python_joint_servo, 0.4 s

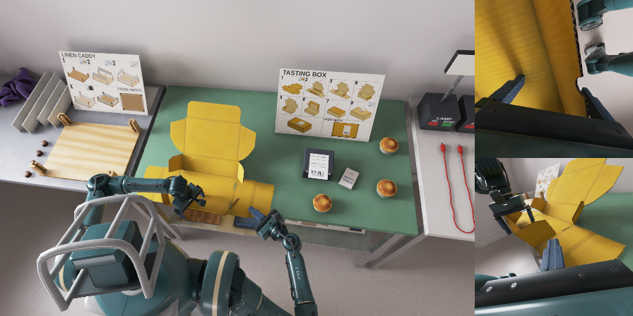R joints -34 50 12 121 -54 38 -85, 365 -235 60, 58 79 -20, 81 -58 4, 0. L joints 69 22 -85 110 68 -92 146, 368 21 12, 4 -3 -100, -86 51 -5, 109. Torso joints 356. Base. Camera -50 -359 1220, 48 16 -86, 17 -98 -9
right.servo_j([-0.596, 0.880, 0.211, 2.112, -0.950, 0.659, -1.485])
right.gripper.move(0.000)
left.servo_j([1.202, 0.378, -1.487, 1.921, 1.195, -1.603, 2.545])
left.gripper.move(0.109)
torso.move(0.356)
base.move(0.000, 0.000, 0.000)

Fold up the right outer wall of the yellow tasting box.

right.servo_j([-0.762, 0.446, 0.282, 2.040, -0.867, 0.785, -1.849])
left.servo_j([1.192, 0.363, -1.497, 1.875, 1.218, -1.608, 2.522])
left.gripper.move(0.110)
